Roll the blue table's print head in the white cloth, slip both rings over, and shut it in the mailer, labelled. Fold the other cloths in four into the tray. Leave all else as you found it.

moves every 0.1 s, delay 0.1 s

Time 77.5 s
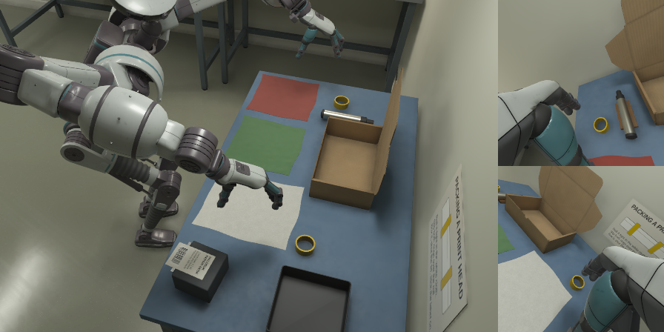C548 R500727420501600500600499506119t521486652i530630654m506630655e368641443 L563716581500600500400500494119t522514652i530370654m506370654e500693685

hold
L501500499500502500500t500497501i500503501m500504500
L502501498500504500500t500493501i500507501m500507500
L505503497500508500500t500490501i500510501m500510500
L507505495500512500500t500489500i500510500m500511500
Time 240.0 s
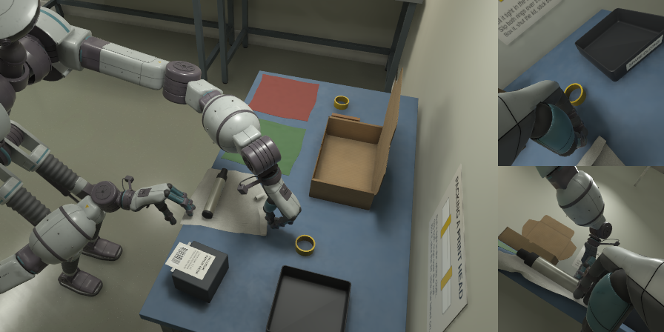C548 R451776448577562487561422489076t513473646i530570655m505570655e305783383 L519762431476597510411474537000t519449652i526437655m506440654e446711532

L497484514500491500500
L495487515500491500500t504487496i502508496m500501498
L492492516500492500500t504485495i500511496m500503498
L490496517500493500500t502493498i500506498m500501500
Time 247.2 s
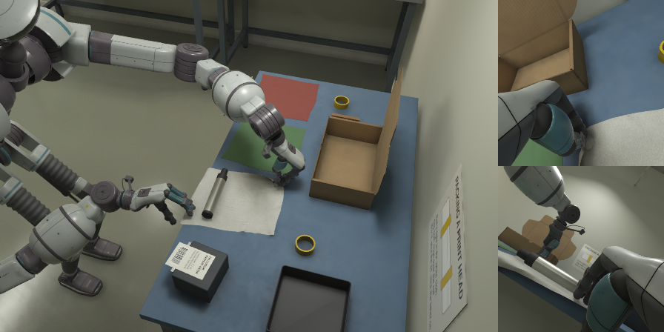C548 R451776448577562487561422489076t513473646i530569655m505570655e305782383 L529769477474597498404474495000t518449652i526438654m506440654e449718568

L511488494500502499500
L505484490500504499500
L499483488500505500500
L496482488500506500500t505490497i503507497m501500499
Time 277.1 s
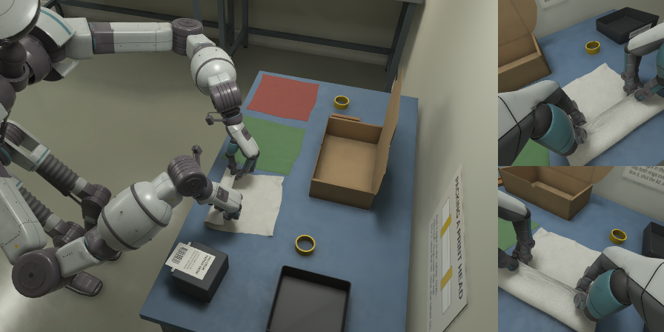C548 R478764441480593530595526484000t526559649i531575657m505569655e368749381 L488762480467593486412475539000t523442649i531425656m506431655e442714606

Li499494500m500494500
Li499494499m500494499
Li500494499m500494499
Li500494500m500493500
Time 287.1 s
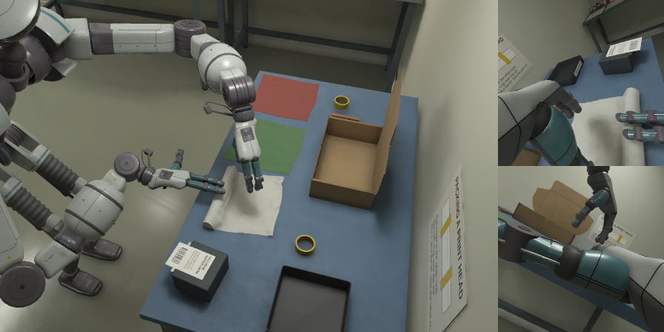C548 R457785467553584490580446472119t654501539i537677620m507693622e341777387 L497749465501600499474501597105t521505653i530379655m506379655e447710593

R500504500e498501500 L489506490500518500500
R500504500e499501500 L488506489500518500500
R500504500e499501500 L487508491500518500500
R500505500e498501500 L486509493500518500500
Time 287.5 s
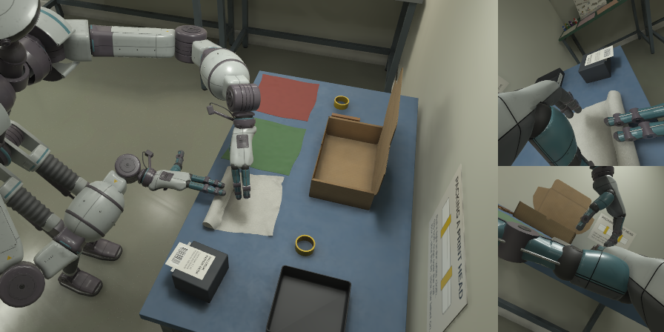C548 R457787467553584490580446472119t654501539i537677620m507693622e340777387 L492751461501600499499501600105t521505653i530379655m506379655e447713588

R500504500e498501501 L484511495500517500500
R499504501e498501501 L484511497500515501500
R499503500e499501500 L487509498501511501500
R500503500 L491506499500508500500
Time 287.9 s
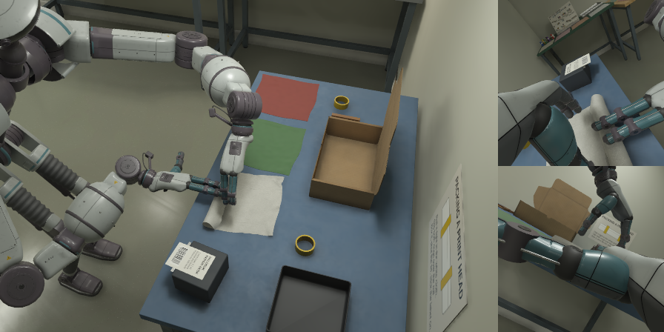C548 R457788467554584490580446472119t654501539i537678619m507693622e339777387 L486755459500600499520501598105t521505653i530379655m506379655e447716585

L495504499
hold
hold
hold
hold
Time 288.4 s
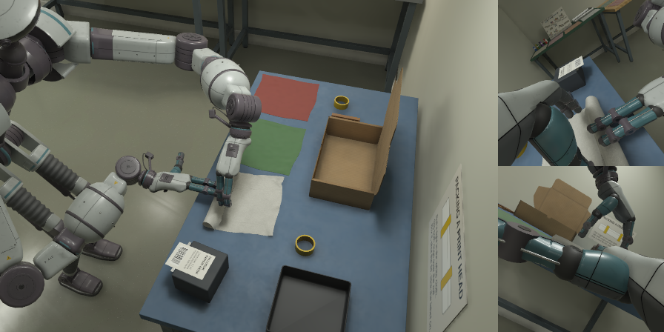C548 R457789467554584490579446472119t654501539i538678618m507693622e339778387 L485756459500600498523501597105t521505653i530379655m506379655e447717584

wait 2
L500501500
L499502501
L497504501
L496504502
L495505501
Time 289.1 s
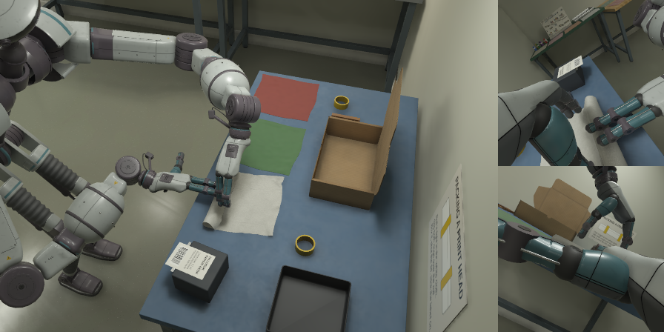C548 R457789467554584490579446472119t654501539i538678618m507693622e339778387 L484757459500600498523501597105t521505653i530379655m506379655e447717585

L495505501
L495506501
L496506502
L498507501e500499502
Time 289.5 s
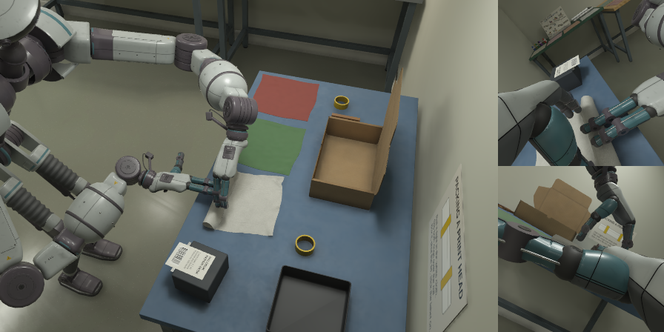C548 R457789467554584490579446472119t654501539i538678618m507693622e339778387 L482760460500600499523501597105t521505653i530379655m506379655e446719587

L500507500
L503507499
L504507499
L504507499
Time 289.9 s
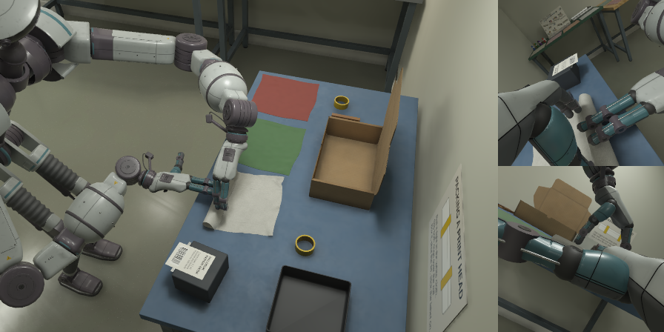C548 R457789467554584490579446472119t654501539i538678618m507693622e339778387 L482762460500600498523501597105t521505653i530379655m506379655e446719586

L504507499
L504508499
L504507499
L503507499
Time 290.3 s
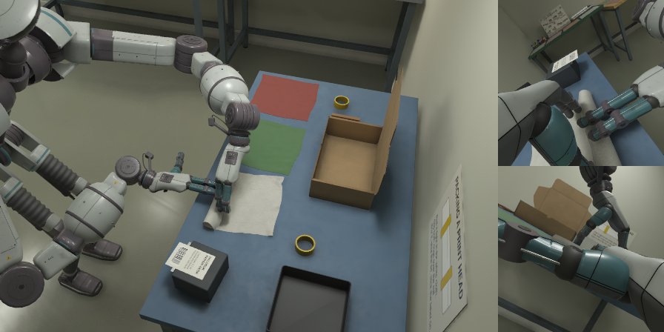C548 R457789467554584490579446472119t654501539i538678618m507693622e339778387 L484765460500600498523501597105t521505653i529379655m506379655e446720585

L501508499
L500509499i501500500
L500509500501500500500
L500507500t501500500
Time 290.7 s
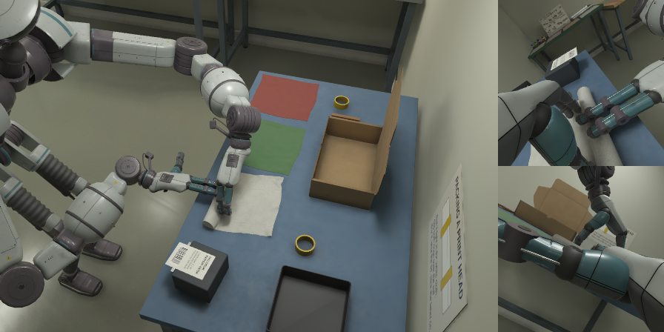C548 R457789467554584490579446472119t654501539i538678618m507693622e339778387 L485768459500600499523501597105t520505653i530379655m506379655e446722585

L499504500
L499502500
hold
Lt502500500
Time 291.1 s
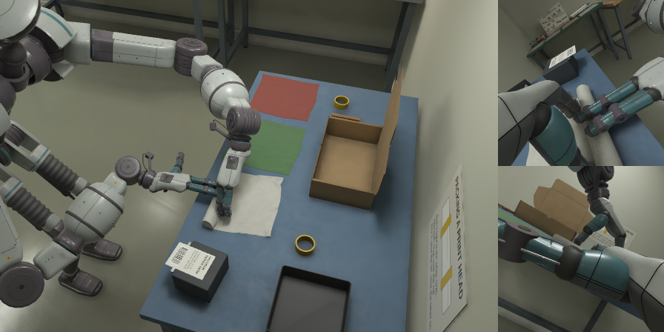C548 R457789467554584490579446472119t654501539i538678618m507693622e339778387 L484769459500600499523501597105t520505653i530379655m506379655e446722584

Li501500499
hold
Lt502500500
R501500500
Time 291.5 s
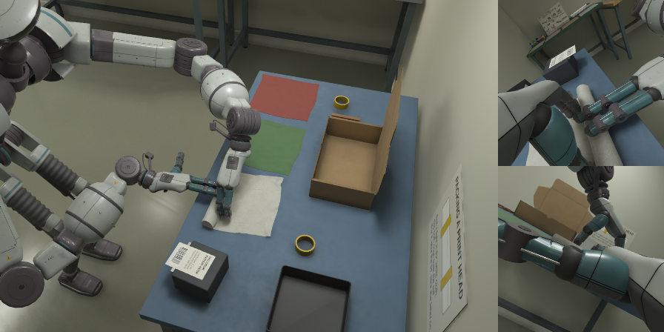C548 R457789467554584490579446472119t654501539i538678618m507693622e339778387 L484769459500600499523501597105t521505653i530379654m506379655e446722584

R502500499 L501500500
R503501499 Li500500501
R504501499 L502500499t502500500
R504501499 L502500499
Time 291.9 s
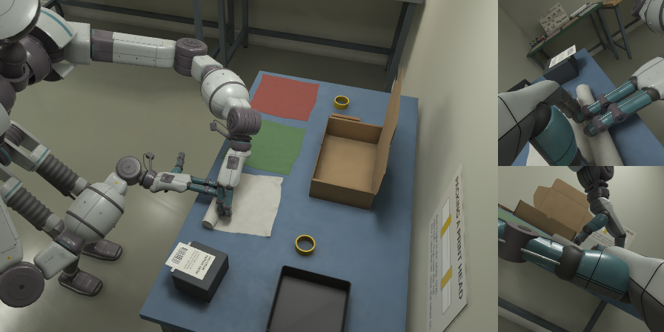C548 R458789467554584490579446472119t654501539i538679618m507693622e339778387 L485769459500600499523501597105t521505653i530379655m506379655e446722584

R504500499 L502500499
R504500499 L502500500
R504500499 L502500500
hold
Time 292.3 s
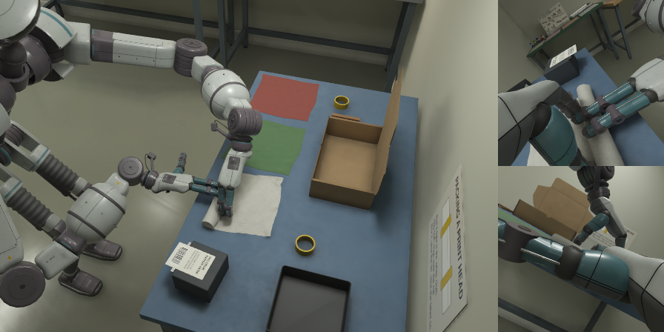C548 R459789467554584490579446472119t654501539i538678618m507693622e340777387 L486769459500600499523501597105t522505653i530379655m506379655e446722584

R502500500
Lt500500501
hold
hold
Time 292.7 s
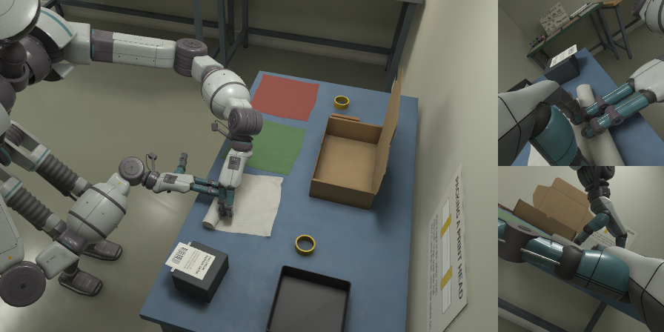C548 R460789467554584490580446472119t654501539i537678618m507693622e340777387 L486769459500600499523501597106t522505654i530379655m506379655e446722584

Lt499500500
Lt499499500i500501500m500501500
L501500499t500495501i499504501m500502500
R501501499 Lt500491501i499507501m500504500
R502501499
R503501499 L501500500i500503500
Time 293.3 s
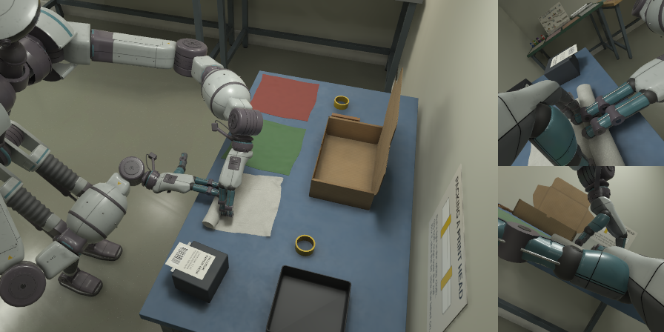C548 R460789466554584490580446472119t654501539i538678618m507693622e340777387 L486769459500600499523501597095t522499655i529384656m506382655e446722583

R504501499 L502500500t500500499m500501500
R505501499 L502500500t500503499i500499499
R505501499 L502500499
R504500499e503497499 L502500499m500501500
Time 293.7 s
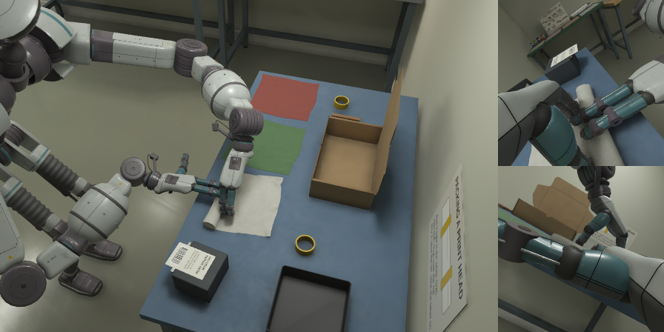C548 R462789466554584490580446472119t654501539i537678618m507693622e341777388 L487769459500600499523501597093t522498654i529386655m506383655e446722583

R503500498e503497499 L502500499
R503500498e502497499 Lt500502500m500501500
R503501499500500500500e501499500
L501500500
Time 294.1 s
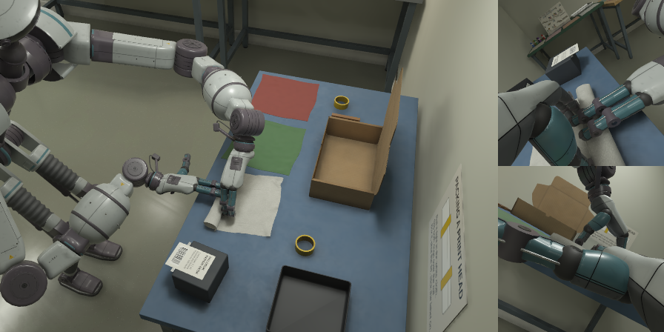C548 R463789465554584490579446472119t654501539i538678619m507693622e342776387 L487769458500600499523501597095t522500654i529385655m506384655e446722582

Li500499500
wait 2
Lt500501499
hold
L500501500
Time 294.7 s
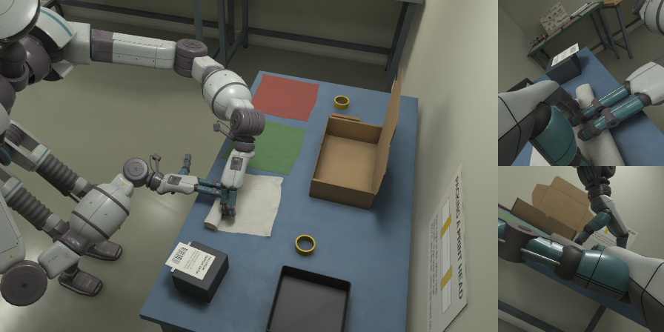C548 R463789465554584490579446472119t654501539i537678619m507693622e342776387 L487769458500600499523501597096t521501653i529384655m506384655e446722582

L500502500
Lt500499500i500501500m500501500
L500502500
L499501500
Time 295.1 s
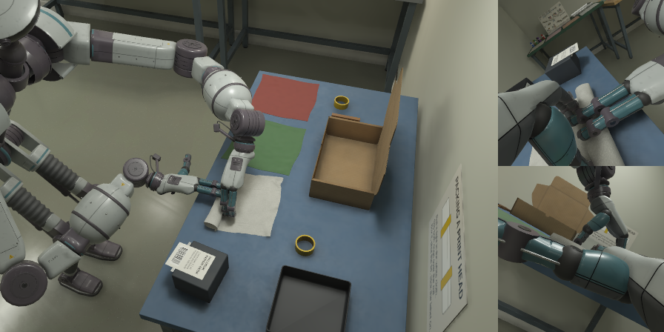C548 R463789465554584490579446472119t654501539i537678619m507693622e342776387 L487770458500600499523501597095t521501653i529385655m506385655e446722582

L498501500m500501500
L497500501t500499500
L497501501
hold
